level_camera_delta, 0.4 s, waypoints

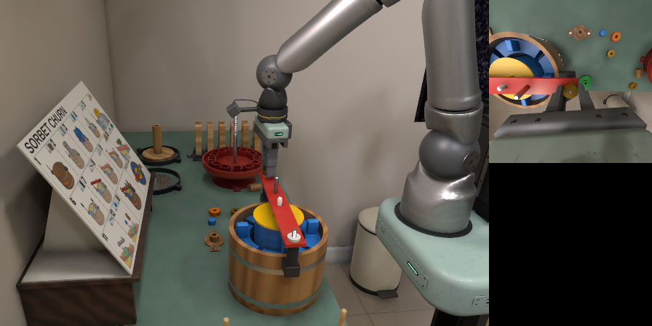R 69 410 875, 0 100 0, -23 0 97, 29. Base. Camera 632, 1 41 91, 100 -3 0

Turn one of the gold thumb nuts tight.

R500500500500502500519 B500500500
